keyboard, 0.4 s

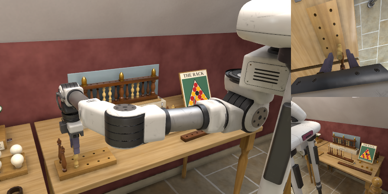R -254 520 787, 0 100 0, 49 0 -87, 40. Base. Camera 635, 1 36 93, 100 -3 0

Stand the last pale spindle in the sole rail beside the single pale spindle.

> f4 x40
